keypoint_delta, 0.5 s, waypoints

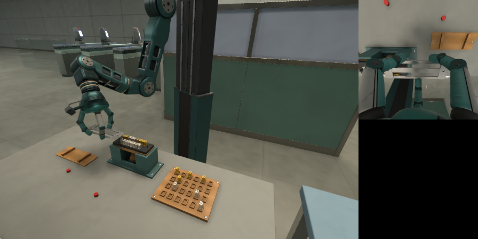R -300 339 588, 0 100 -1, -59 0 81, 65, tips 0 -38 151, 31 18 151, -43 25 153. Base. Camera 486, 1 43 90, 100 -2 0

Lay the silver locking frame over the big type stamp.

R599505485493500513511500489t500505499i491495497m516491497 B500500500
